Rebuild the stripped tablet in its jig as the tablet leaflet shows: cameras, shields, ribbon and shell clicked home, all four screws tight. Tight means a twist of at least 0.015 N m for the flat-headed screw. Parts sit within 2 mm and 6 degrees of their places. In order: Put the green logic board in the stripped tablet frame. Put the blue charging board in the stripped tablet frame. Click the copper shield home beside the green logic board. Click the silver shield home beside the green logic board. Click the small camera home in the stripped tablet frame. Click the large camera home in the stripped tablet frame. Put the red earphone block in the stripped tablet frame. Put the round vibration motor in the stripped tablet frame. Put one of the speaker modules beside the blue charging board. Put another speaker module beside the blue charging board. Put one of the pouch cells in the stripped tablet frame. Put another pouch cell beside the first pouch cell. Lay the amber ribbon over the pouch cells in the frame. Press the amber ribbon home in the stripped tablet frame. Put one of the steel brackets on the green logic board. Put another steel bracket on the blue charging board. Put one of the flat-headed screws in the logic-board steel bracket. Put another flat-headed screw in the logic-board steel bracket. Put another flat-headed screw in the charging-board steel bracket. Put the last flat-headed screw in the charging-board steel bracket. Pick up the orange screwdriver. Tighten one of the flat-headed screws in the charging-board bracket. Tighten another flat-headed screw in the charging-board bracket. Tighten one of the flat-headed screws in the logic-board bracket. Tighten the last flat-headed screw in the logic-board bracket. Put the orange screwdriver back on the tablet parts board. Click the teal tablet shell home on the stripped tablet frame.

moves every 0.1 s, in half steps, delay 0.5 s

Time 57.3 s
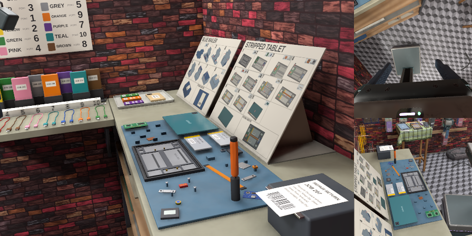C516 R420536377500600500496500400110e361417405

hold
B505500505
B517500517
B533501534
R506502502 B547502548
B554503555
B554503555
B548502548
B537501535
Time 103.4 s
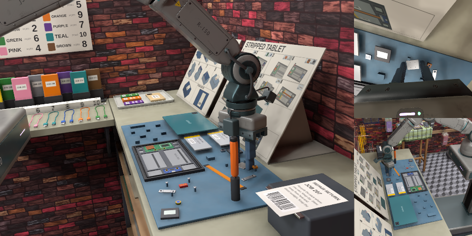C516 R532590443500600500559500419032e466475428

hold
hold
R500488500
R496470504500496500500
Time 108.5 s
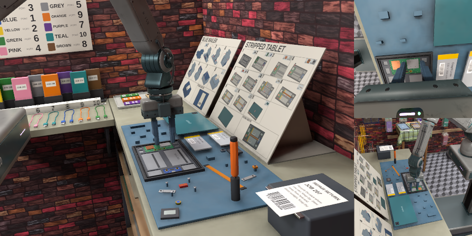C516 R485588486500600499597500525026e451456447

R500514500
R500516500
hold
hold
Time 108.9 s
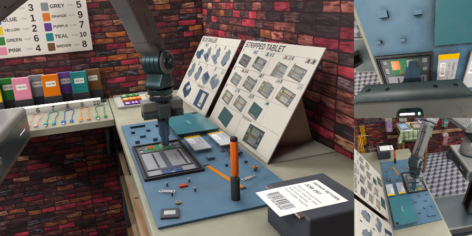C516 R485589485500600499597500525000e452457447

R500498500
R502480498
R517454486
R535438467
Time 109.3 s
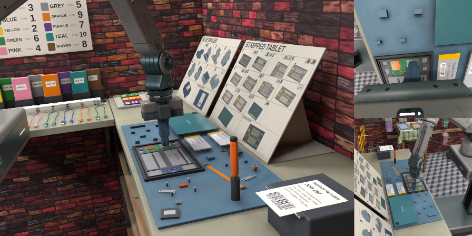C516 R485589485500600499597500525000e452457447

R557454445
R572480432500500500518
R581496425
R583500425
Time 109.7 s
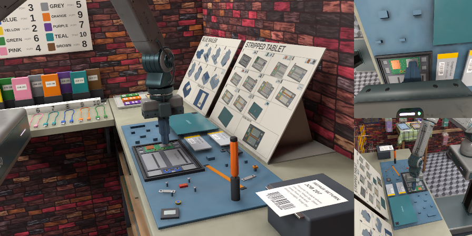C516 R487584484500600499597500525000e451455445

R581500423
R581500425
R581500425
R581500425500498500500
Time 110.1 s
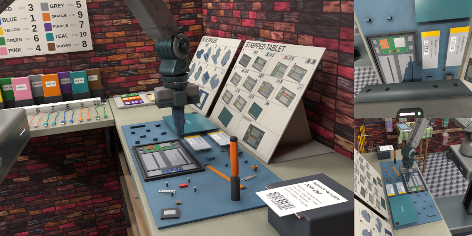C516 R499578473500600500597500525015e452453436

R581500425
R579502427
R568512438
R552522453
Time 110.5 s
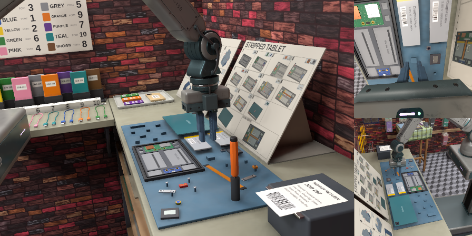C516 R516578457500600500597500525018e458459425

R528526474
R509522491
R500512500
hold
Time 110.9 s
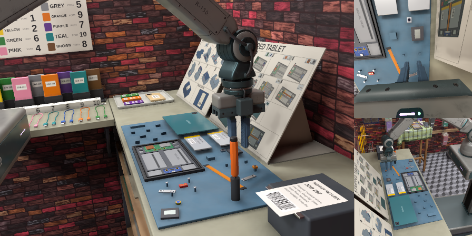C516 R534579440499600500597501526018e465471415

R500502500
hold
R500502500
R500510500
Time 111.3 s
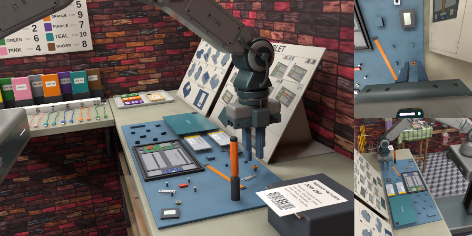C516 R537584436499600500597501526018e467476413

R500518500500498500500
R500518500
R500512500
R500506500
R500504500
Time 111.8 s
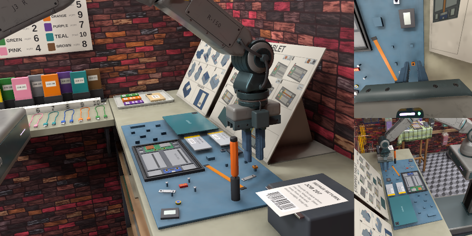C516 R537584436500600500597500526018e467476414

hold
R500500500500500500497
hold
hold
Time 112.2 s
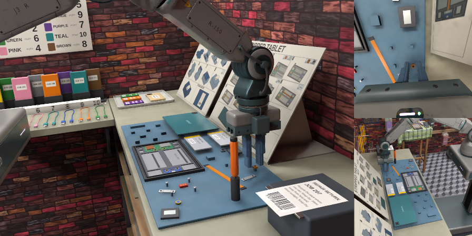C516 R537588436500600500596500527018e468479414

R500500500500500500497
hold
R500500500500500500497
hold
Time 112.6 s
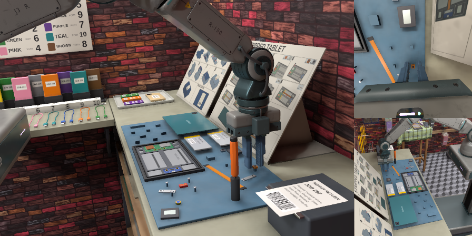C516 R538588436500600500596500527015e468479414

hold
hold
hold
R500484500500502500500
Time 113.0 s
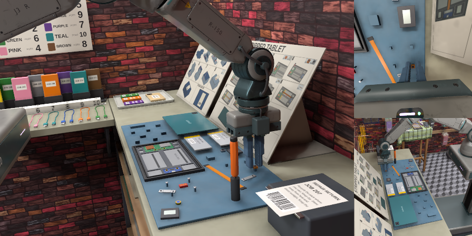C516 R538588436500600500596500527009e468479414

R496468502500508500500
R472456518500524500500
R447456535500540502500
R427468550500550502500
R415488557500554504500
R408498560500554504500
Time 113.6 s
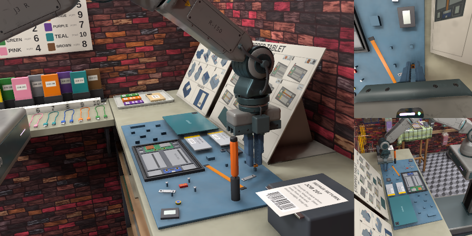C516 R537585436500600500597500524009e467477414

R408500562502554504500
R408500562502556502500
R408500560502556502500
R408498562502554504500
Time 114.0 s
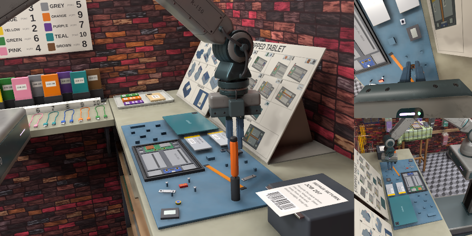C516 R523578446498600500600502491009e461463420

R410500562502554504500
R410500560502554502500
R410500562502554502500
R408500560502554502500
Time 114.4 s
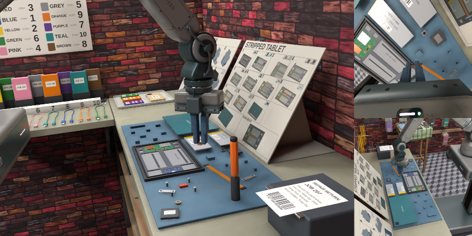C516 R504578459497600502588503452009e453453431

R412506558502552502500
R429518548502546502500
R449532534502538502500
R474534516502526502500
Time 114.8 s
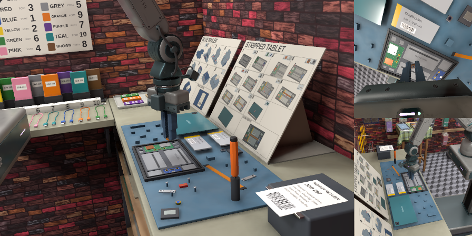C516 R487578471497600504566505425009e447448440

R489526505500516500500
R500512502500508500500
R500504500
hold
